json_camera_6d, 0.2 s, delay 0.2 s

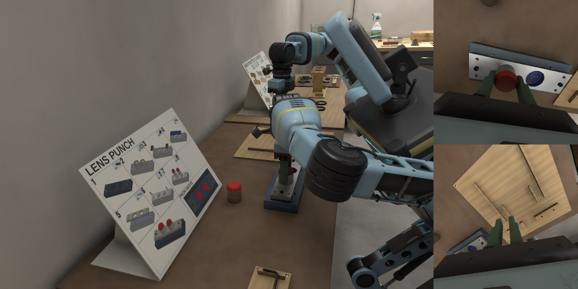R 245 -133 1248, 7 91 40, 69 -34 64, 15. L 206 86 986, 8 91 41, 37 -41 84, 44. Base. Camera 556, -7 -91 -40
{"right": {"position": [0.245, -0.133, 1.248], "rotation": [-0.718, -0.232, 0.656, 0.692, -0.336, 0.639], "gripper": 0.015}, "left": {"position": [0.206, 0.086, 0.986], "rotation": [-0.927, -0.084, 0.364, 0.365, -0.409, 0.836], "gripper": 0.044}, "base": [0.000, 0.000, 0.000]}

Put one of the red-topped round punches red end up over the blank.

{"right": {"position": [0.245, -0.134, 1.248], "rotation": [-0.718, -0.232, 0.656, 0.692, -0.336, 0.639], "gripper": 0.015}, "left": {"position": [0.207, 0.089, 0.987], "rotation": [-0.928, -0.083, 0.364, 0.365, -0.409, 0.836], "gripper": 0.034}, "base": [0.000, 0.000, 0.000]}
